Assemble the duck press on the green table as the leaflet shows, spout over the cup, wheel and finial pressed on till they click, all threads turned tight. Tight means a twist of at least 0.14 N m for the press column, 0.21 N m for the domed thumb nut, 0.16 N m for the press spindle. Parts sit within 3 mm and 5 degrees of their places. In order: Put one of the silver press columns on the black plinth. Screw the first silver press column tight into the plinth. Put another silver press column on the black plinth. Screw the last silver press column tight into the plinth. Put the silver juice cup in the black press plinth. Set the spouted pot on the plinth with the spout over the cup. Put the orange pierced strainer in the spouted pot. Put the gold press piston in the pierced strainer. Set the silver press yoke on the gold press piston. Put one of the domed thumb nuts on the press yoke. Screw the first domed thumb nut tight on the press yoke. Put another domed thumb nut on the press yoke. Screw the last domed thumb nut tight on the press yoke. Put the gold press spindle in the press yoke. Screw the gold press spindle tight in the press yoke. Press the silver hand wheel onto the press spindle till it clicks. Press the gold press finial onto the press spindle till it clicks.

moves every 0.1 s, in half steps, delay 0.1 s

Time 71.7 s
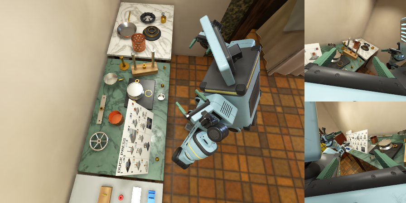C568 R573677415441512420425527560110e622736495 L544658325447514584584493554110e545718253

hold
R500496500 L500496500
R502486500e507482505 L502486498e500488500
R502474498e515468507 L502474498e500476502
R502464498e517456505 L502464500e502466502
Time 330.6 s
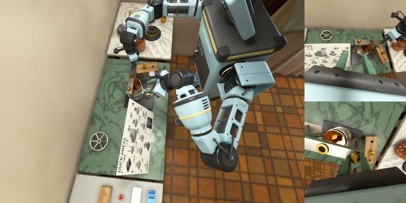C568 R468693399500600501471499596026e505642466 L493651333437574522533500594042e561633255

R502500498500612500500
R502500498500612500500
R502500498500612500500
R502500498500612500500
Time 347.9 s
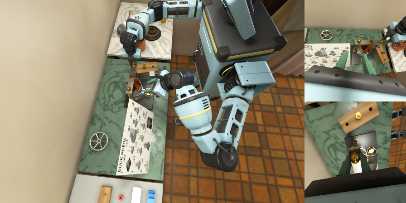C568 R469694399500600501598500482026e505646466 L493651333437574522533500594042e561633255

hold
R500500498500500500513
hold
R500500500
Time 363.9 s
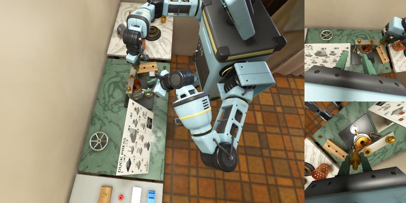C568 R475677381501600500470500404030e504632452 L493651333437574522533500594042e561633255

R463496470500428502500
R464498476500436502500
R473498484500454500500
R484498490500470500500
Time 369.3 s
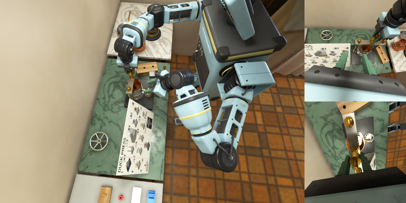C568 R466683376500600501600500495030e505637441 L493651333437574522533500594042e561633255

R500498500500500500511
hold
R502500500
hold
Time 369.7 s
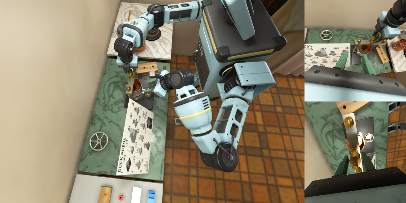C568 R466683376500600501600500495041e505636441 L494651333437574522533500594042e561633255

R500502500500492500500
R500500500500452500500
R500500498500410500500
R500500498500390500500
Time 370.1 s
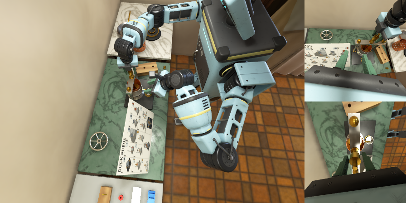C568 R466683376500600501595500530041e505636441 L493651333437574522533500594042e561633255

R500500500500386500500
R500498500500386500500
R500498500500386500500
R500500500500386498500
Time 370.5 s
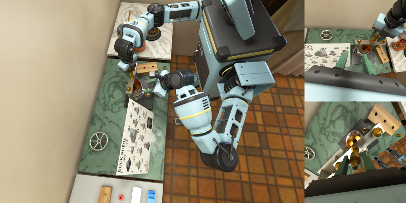C568 R466683375500600501548499587041e505636441 L493651333437574522533500594042e561633255

R500500500500386498500
R500500500500386500500
R500498500498386500500
R500500502498386500500
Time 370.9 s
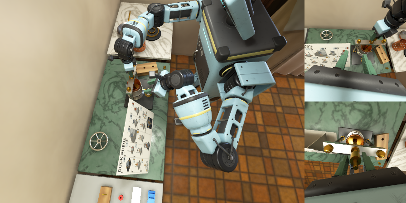C568 R466683375500600501455499589041e505635441 L493651333437574522533500594042e561633255

R498500502500386500500
R500500500500386500500
R500498498500386500500
R500500500500386500500
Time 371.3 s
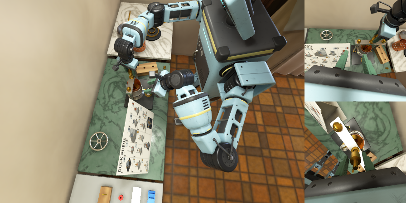C568 R466683376500600501403500524041e505634441 L493651333437574522533500594042e561633255

R500500500500386500500
R500500500500386498500
R500500500500386498500
R500500500498386500500
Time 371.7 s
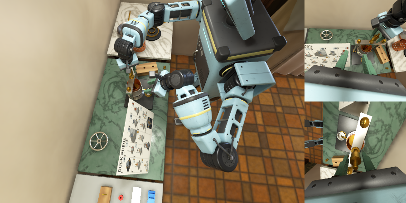C568 R466683376500600501419501441041e505634441 L493651333437574522533500594042e561633255

R500500500498386500500
R500500500500384500500
R500500500500386500500
R500500500500386498500
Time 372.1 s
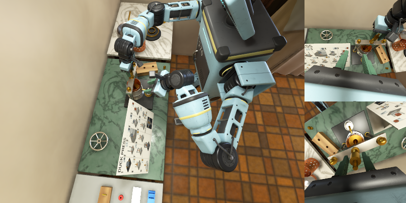C568 R466683375500600501482501402041e505634441 L493651333437574522533500594042e561633255

R500500500500386498500
R500500500500386500500
R500500500500394500497
R500500500500434500500
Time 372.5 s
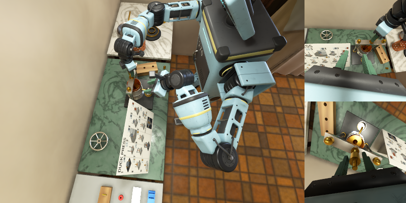C568 R466683375500600501563500422041e505634441 L493651333437574522533500594042e561633255

R500500500500476500497
hold
R500500500500502500497
hold
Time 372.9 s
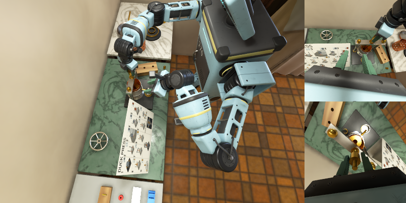C568 R466683375500600501577500436032e505634441 L493651333437574522533500594042e561633255

R500500500500500500497
hold
R500500500500500500497
hold
R500500500500508500500
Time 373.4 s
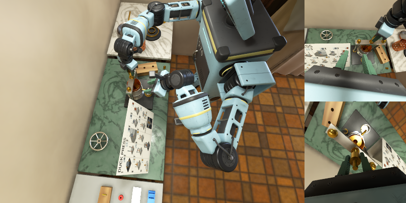C568 R466683376500600501577500436030e505634441 L493651333437574522533500594042e561633255

R500500500500548500500
R500500500500590500500
R500500500500608500500
R500500500500612502500
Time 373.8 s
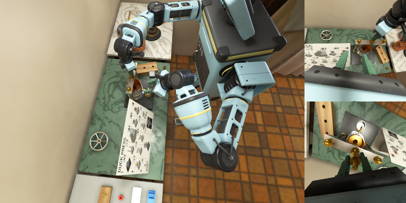C568 R466683376501600501531500405030e505634441 L493651333437574522533500594042e561633255

R500500500502614500500
R500500500502614500500
R502500500502612500500
R500500500502612500500
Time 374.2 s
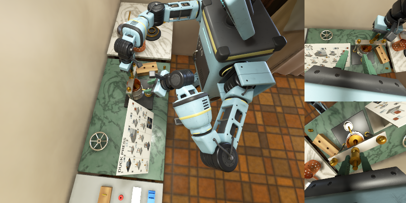C568 R466684375500600501448501414030e505634441 L493651333437574522533500594042e561633255

R500500500502612500500
R502500500502614500500
R502500500500614500500
R500500500500612500500
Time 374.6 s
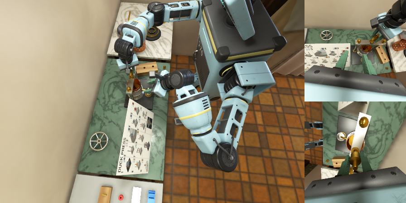C568 R466684375500600501404500472030e505634441 L493651333437574522533500594042e561633255

R502500500500612500500
R502500500500612500500e500510498
R500500500502614500500
R502500500502612500500
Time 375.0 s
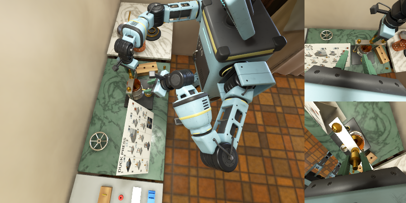C568 R466684375500600501422499563030e505636441 L493651333437574522533500594042e561633255

R502500500500612500500
R502500500500614500500
R502500500500606500500
R502500500500578500500
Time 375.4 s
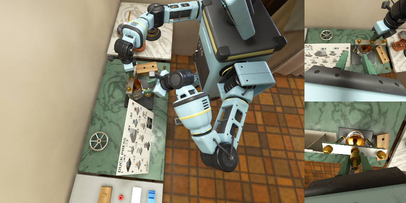C568 R466684375500600501495499600030e505636441 L493651333437574522533500594042e561633255

R502500500500552500500
R502500500500540500500
R502500500502536500500
R502500500502536500500
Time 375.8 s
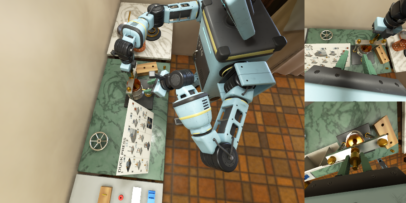C568 R466685376500600501529499596030e505636441 L493651333437574522533500594042e561633255

R502500500500540500500
R502500500500566500500
R502500500502596500500
R500500500502610500500
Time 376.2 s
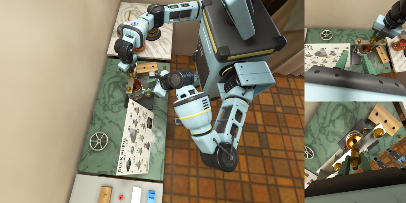C568 R466685376500600501564499577030e505637441 L493651333437574522533500594042e561633255

R502500500500612500500
R502500500500612500500
R500500500500612500500
R500500500500582500500
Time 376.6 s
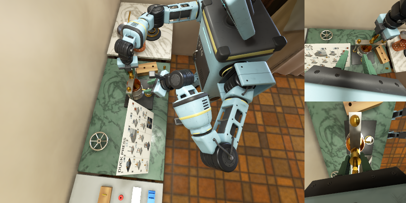C568 R466685376500600501600500492030e505637441 L493651333437574522533500594042e561633255

R500500500502538500500
hold
R500500500500500500500
R500500500500500500511
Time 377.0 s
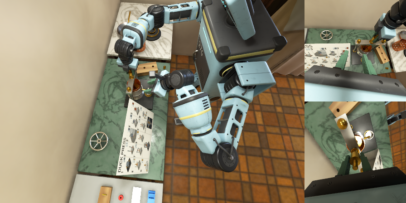C568 R466685376500600501597500475030e505637441 L493651333437574522533500594042e561633255

hold
hold
hold
R500500500500498500500
R502500500500470500500
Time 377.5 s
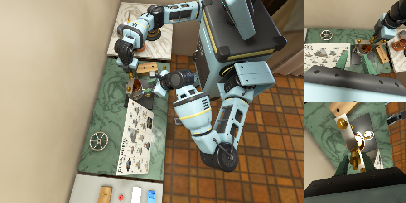C568 R466685376500600501597500475041e505637441 L493651333437574522533500594042e561633255

R502500498500424500500
R500500500500396500500
R500500500500388500500
R500500500498388498500
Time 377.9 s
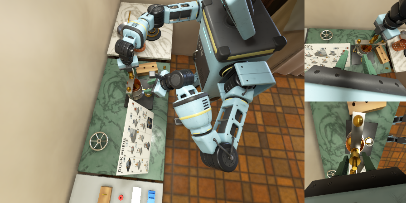C568 R466685376500600501590500543041e505637441 L493651333437574522533500594042e561633255

R500498500500388498500
R500500500500388500500
R500500500500388500500
R500500500500388500500
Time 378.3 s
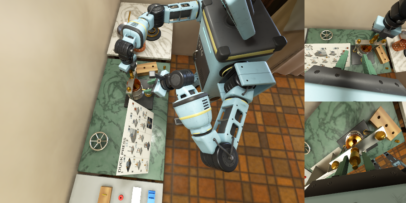C568 R466685376500600501527499596041e505636441 L493651333437574522533500594042e561633255

R500500500498388500500
R500500500498388500500
R500500500500386500500
R500500500500388500500
